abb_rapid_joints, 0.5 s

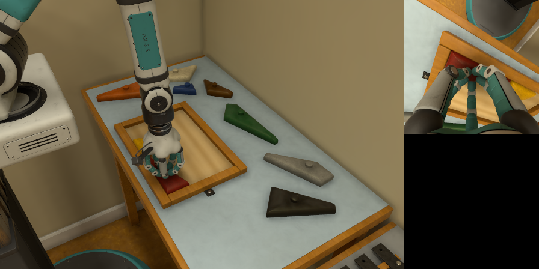R joints 16 36 140 -2 4 -79, 355 -87 49, 0 0 -100, 43 91 0, 15, tips 0 -13 147, 14 -5 147, 10 14 146, -9 14 147, -14 -4 146. Torso joints 830. Base. Camera 113 -744 763, 37 67 -65, 87 -49 -2
MoveAbsJ [16.4,35.8,140.0,-2.1,4.0,-79.2], vmax, fine, tool0;
g_MoveTo 15.2;
Set_thumb [0.0,-13.4,146.5];
Set_index [14.3,-4.5,147.0];
Set_middle [10.1,13.6,146.3];
Set_ring [-9.4,13.6,147.1];
Set_little [-13.8,-4.3,145.8];
Set_torso [830.0];
Set_base [0.0,0.0,0.0];

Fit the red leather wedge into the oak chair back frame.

MoveAbsJ [16.4,35.1,140.3,-2.4,4.4,-78.8], vmax, fine, tool0;
g_MoveTo 22.8;
Set_thumb [0.0,-18.7,146.1];
Set_index [19.4,-5.8,146.8];
Set_middle [13.1,17.6,146.3];
Set_ring [-12.2,16.9,146.9];
Set_little [-18.5,-5.4,145.7];
Set_base [0.1,-0.2,0.0];
